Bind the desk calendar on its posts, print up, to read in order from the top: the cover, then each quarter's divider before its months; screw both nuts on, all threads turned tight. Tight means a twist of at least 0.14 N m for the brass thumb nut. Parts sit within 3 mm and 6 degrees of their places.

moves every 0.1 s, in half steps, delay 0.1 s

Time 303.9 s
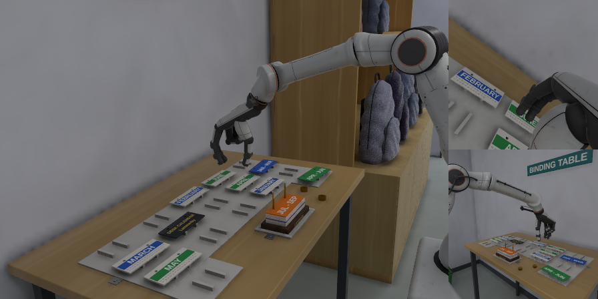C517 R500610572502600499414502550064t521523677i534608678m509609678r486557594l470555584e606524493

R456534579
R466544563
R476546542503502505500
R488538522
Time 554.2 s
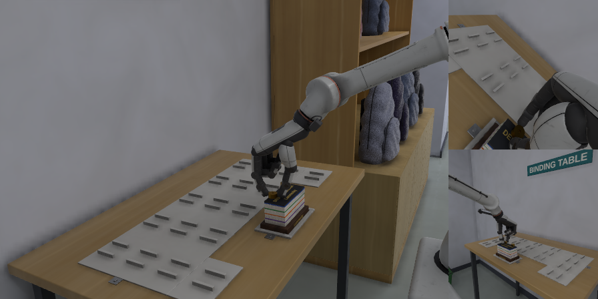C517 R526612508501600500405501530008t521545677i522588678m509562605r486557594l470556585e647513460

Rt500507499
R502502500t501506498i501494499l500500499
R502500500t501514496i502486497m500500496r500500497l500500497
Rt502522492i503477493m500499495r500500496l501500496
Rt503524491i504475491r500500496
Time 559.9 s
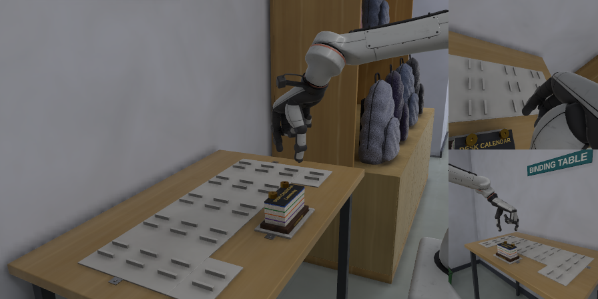C517 R539586520499600499462500593051t521517676i521617678m508562604r485558593l469556583e654514459

R531476528
R517486516
R509494508
hold
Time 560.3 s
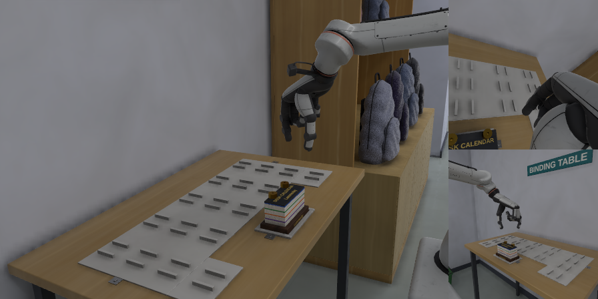C517 R545582525500600499462500593052t521516676i521617678m508562605r486557593l470556584e658515456

hold
hold
hold
hold
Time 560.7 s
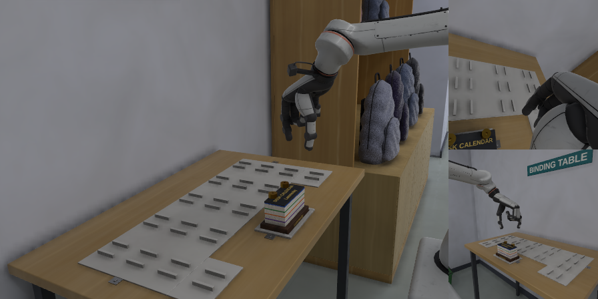C517 R545582525500600500462500593052t521516676i521617678m508562605r486557593l470556584e658515456

hold
hold
hold
hold
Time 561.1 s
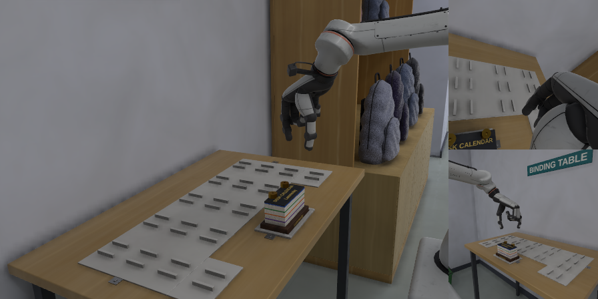C517 R545582525500600500462500593052t521516676i521617678m508562605r486557593l470556584e658515456

hold
hold
hold
hold
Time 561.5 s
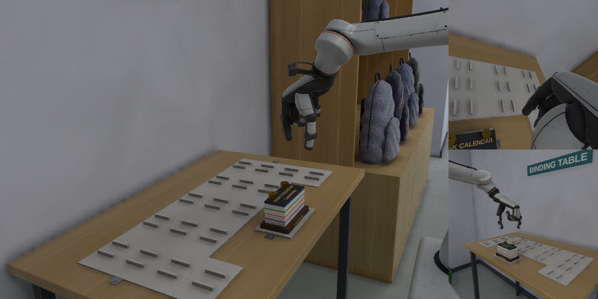C517 R545582525500600500462500593052t521516676i521617678m508562605r486557593l470556584e658515456

done
